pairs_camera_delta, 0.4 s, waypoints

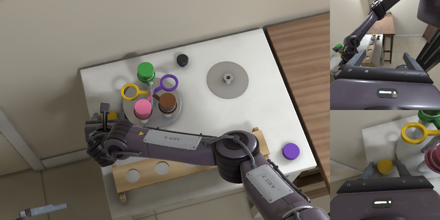R -161 20 1408, -4 -38 92, 100 -5 2, 64. L -205 262 1016, 90 -14 41, 27 92 -27, 110. Base. Camera 1323, 0 -40 -92

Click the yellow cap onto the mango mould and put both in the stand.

R: position x=+0 y=+2 z=+4 rotation rx=+0.0 ry=+0.1 rz=+0.0 grip=-39 | L: position x=+0 y=+0 z=+0 rotation rx=+0.0 ry=-0.1 rz=+0.0 | base forward=+0 left=+0 turn_left=+0.0
